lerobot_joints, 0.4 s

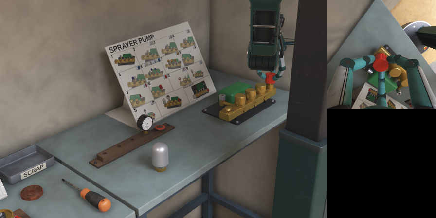R joints 57 17 90 -9 -68 -166, 315 -399 102, -1 0 -100, -33 94 1, 33, tips 0 -27 152, 20 12 151, -21 12 152. Torso joints 811. Base. Camera -556 896 707, 68 -59 -44, -67 -74 -3
{"j1.pos": 57.4, "j2.pos": 17.4, "j3.pos": 89.5, "j4.pos": -9.3, "j5.pos": -68.3, "j6.pos": -166.4, "grip.pos": 22, "thumb_x.pos": 0.0, "thumb_y.pos": -27.1, "thumb_z.pos": 151.5, "index_x.pos": 20.4, "index_y.pos": 11.8, "index_z.pos": 151.5, "middle_x.pos": -20.8, "middle_y.pos": 12.0, "middle_z.pos": 151.5, "t1.pos": 811.2, "forward.pos": 0.0, "left.pos": 0.0, "turn_left.pos": 0.0}

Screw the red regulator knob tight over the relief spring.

{"j1.pos": 52.4, "j2.pos": 21.4, "j3.pos": 83.4, "j4.pos": -31.5, "j5.pos": -80.2, "j6.pos": -127.7, "grip.pos": 12, "thumb_x.pos": 0.0, "thumb_y.pos": -14.2, "thumb_z.pos": 147.0, "index_x.pos": 4.3, "index_y.pos": 2.3, "index_z.pos": 143.9, "middle_x.pos": -4.7, "middle_y.pos": 2.5, "middle_z.pos": 143.8, "t1.pos": 811.3, "forward.pos": -0.1, "left.pos": 0.0, "turn_left.pos": 0.0}
